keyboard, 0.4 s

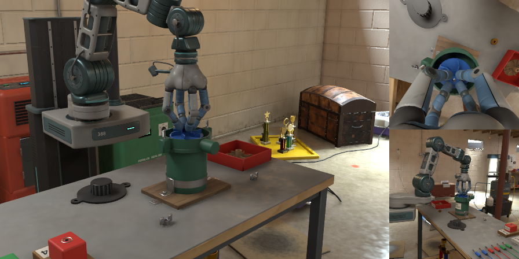R -21 295 1126, 0 100 0, 94 0 35, 16, tips 0 -17 157, 18 0 157, 0 18 157, -17 0 157. Base. Camera 486, 0 27 96, 100 0 0

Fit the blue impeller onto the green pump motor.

> f10 x15
